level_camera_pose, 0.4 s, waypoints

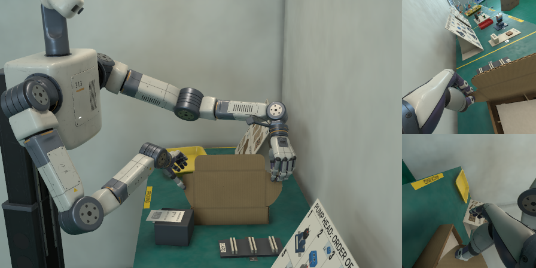R -83 699 1650, 55 79 26, -15 -21 97, 96, tips 15 -8 123, 21 106 124, 4 106 125, -13 107 122, -28 104 102. L 236 673 1574, -14 99 -3, -21 0 98, 0, tips 15 -38 124, 22 -49 125, 5 -52 125, -12 -54 121, -28 -49 109. Base. Camera 846, -1 31 95, 100 2 0
R479675663555579526485479597096t500500500i500500500m500500500r500500500l500500500 L559668643486599497479500598000t500500500i500500500m500500500r500500500l500500500 B500500500

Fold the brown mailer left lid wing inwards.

R480674664555579526485479597096t500501501 L558668645488599495456500590000t503473488i497516493m500506497r500503499
